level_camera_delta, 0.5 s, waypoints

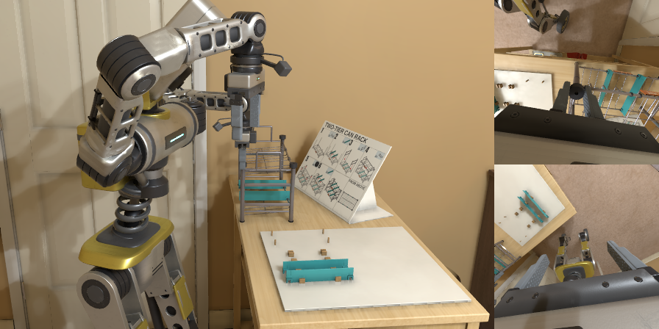R 2 266 1077, 0 100 0, -31 0 -95, 110. L -8 533 1645, 0 100 0, 4 0 100, 25. Base. Camera 742, 0 31 95, 100 -1 0

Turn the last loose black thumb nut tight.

R500500500 L500499501500485500511 B500500500
